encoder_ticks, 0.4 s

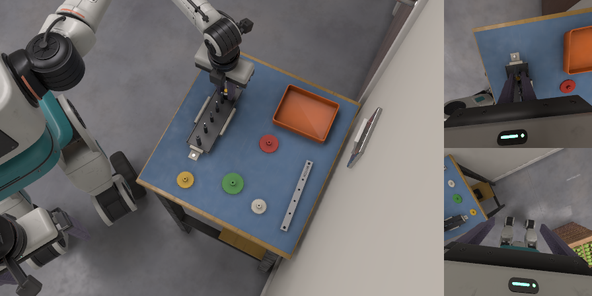R joints 125 1 -89 79 -56 98 -99, 367 61 1099, 0 0 -100, 0 -100 0, 128. L joints 94 130 -99 122 85 -87 -67, 164 550 834, 0 0 -100, 86 51 0, 18. Torso joints 304. Base. Camera 616 292 1950, -28 14 -95, 53 85 -3
3471,2062,1036,2951,1415,3158,919,128,3121,3522,922,3435,3011,1064,1289,18,304,0,0,2048

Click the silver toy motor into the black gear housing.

3472,2062,1036,2950,1416,3159,919,128,3118,3523,933,3436,3018,1058,1288,0,304,0,0,2048
